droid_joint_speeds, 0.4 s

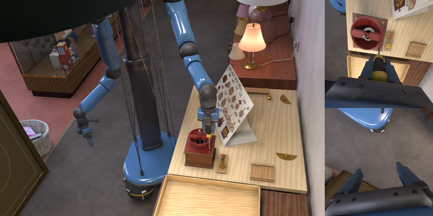R joints 78 -10 71 0 -62 0, 131 -449 726, 0 0 -100, 98 22 0, 94. L joints -8 53 38 0 -91 -26, 705 125 1054, 0 0 -100, 57 82 0, 30. Torso joints 831. Base. Camera 1761 -362 2111, -76 20 -61, 33 94 -10

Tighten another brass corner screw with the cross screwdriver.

[0.00, 0.00, 0.00, 0.00, 0.00, 0.00, 0.00, 0.00, 0.00, 0.00, 0.00, 0.00, -2.24, 1.00, 0.000, 0.000, 0.000, 0.000]
